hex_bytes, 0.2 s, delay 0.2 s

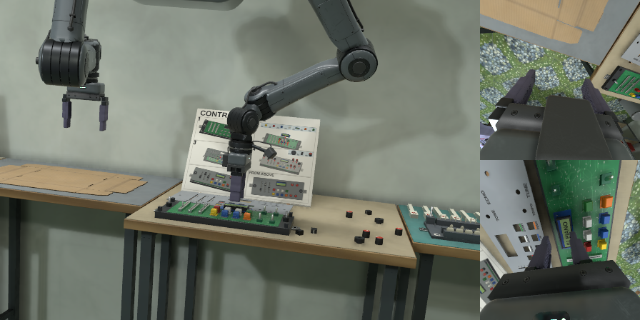R 19 340 1455, 0 100 0, -20 0 -98, 38. L -432 186 1532, 0 100 0, 100 0 -7, 94. Base. Camera 401, 1 16 99, 100 -8 0

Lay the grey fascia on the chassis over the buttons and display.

75C67D84A7FE8038320D3800800800800800800000800800800
